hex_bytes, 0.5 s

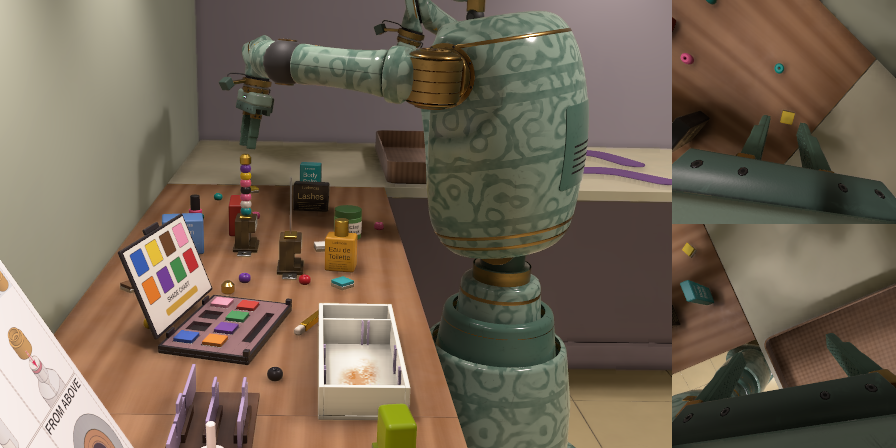R 157 261 2133, -26 97 5, 16 0 99, 110. L -203 371 1925, -15 99 -8, -44 1 90, 38. Base. Camera 499, 1 28 96, 100 -2 0

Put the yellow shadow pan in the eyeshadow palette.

8008008008008008000007768A290E8038047F4A79800800800
